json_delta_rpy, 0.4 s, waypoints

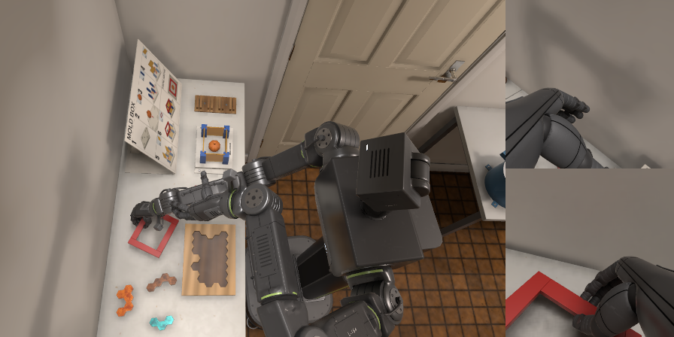R 646 -173 45, 15 29 -95, 88 -47 0, 15, tips 13 24 105, 17 51 105, 3 51 105, -10 51 102, -23 50 92. L 478 -91 569, 36 -78 -52, -77 -56 31, 81, tips 13 10 103, 18 -89 104, 3 -90 105, -11 -90 102, -24 -88 86. Base. Camera 487 236 1432, -17 -39 -91, -98 14 13

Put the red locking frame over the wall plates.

{"right": {"position": {"x": -7.5, "y": -10.0, "z": 6.0}, "rotation": {"roll": 0.0, "pitch": 0.1, "yaw": 1.0}, "grip": 0.00, "thumb": {"thumb_x": 1.0, "thumb_y": 18.9, "thumb_z": -7.0}, "index": {"index_x": 0.0, "index_y": -9.0, "index_z": -3.0}, "middle": {"middle_x": 0.2, "middle_y": -4.1, "middle_z": -1.4}, "ring": {"ring_x": 0.1, "ring_y": -1.4, "ring_z": -0.8}, "little": {"little_x": 0.0, "little_y": -2.0, "little_z": -1.0}}, "left": {"position": {"x": -0.3, "y": -0.1, "z": 0.0}, "rotation": {"roll": 0.0, "pitch": -0.1, "yaw": 0.0}}, "base": {"forward": 0.1, "left": 0.0, "turn_left": 0.0}}
